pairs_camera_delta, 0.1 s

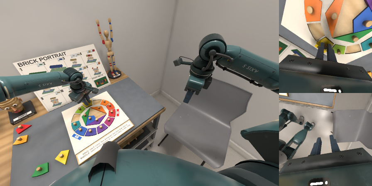R 205 18 445, 0 71 70, 51 -60 61, 28. L -311 55 622, -9 62 78, -40 69 -60, 11. Base. Camera 533, 0 -71 -71

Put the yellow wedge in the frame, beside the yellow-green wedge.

R: position x=+0 y=+0 z=+0 | L: position x=+2 y=+2 z=-1 rotation rx=-2.0 ry=+1.1 rz=-1.1 grip=-11
